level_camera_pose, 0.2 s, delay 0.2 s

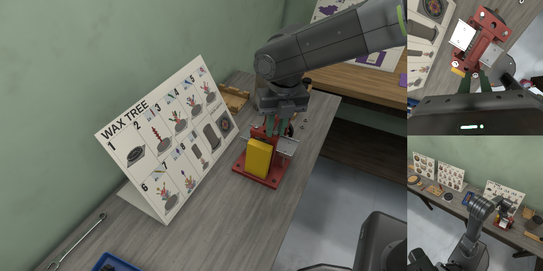R 162 446 472, 0 100 0, 100 0 8, 20. Camera 626, -3 69 72, 100 5 0
R541612368500600500600500508020

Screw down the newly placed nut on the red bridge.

R541612368501600500600500508000
